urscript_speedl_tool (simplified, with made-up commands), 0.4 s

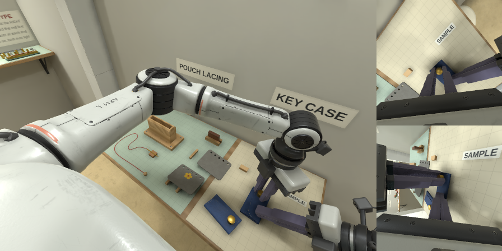R 202 485 186, -66 55 52, 44 83 -34, 0. L 219 484 240, 0 100 1, 27 0 -96, 19. Base. Camera 510, 0 67 75, 100 0 0

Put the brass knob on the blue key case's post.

right: speedl(in_tool([0.000, 0.000, 0.000, 0.00, 0.00, 0.00]), a=5)
right: rq_move(245)
left: speedl(in_tool([0.002, 0.000, 0.000, 0.00, 0.00, 0.79]), a=5)
left: rq_move(187)
set_base([0.000, 0.000, 0.000])
